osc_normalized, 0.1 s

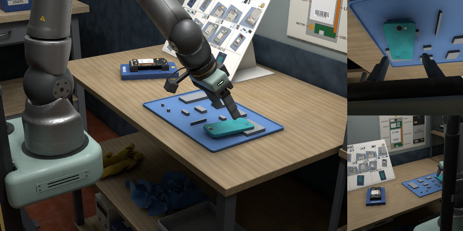R 402 -224 65, 50 -8 -86, 9 100 -4, 69. Camera -277 -1045 531, 49 76 -42, 84 -54 0

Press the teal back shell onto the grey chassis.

[0.005, -0.010, -0.046, 0.009, -0.011, -0.022, -0.26]
